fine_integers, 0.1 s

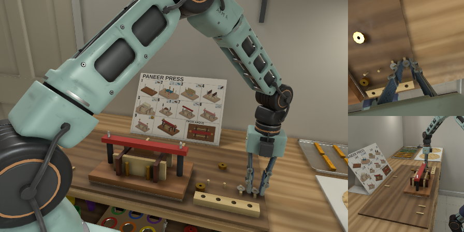R 446 -358 40, 0 0 -100, 0 -100 0, 23. Base. Camera -159 -254 466, 91 23 -35, 26 -97 3
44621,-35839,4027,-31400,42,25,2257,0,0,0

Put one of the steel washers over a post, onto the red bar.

44624,-35767,4379,-31406,40,19,11,3,16,0
